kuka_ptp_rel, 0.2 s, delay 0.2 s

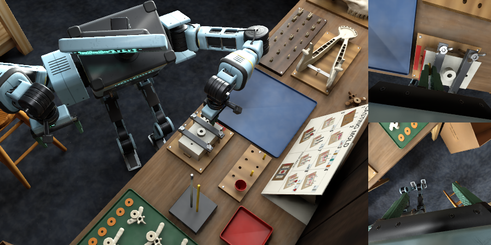R joints 29 131 35 110 138 -97 38, 380 -322 280, 0 0 -100, 0 -100 0, 110. L joints 145 46 -93 111 107 -96 89, 472 206 116, -1 0 -100, 39 -92 0, 7. Torso joints 287. Base. Camera 1021 -187 1201, -47 22 -85, 45 89 -1

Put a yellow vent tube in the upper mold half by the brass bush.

L: PTP_REL {A1 -0.45, A2 0.09, A3 -0.17, A4 0.25, A5 -0.46, A6 0.37, A7 0.08}
L: GRIP(0.0)
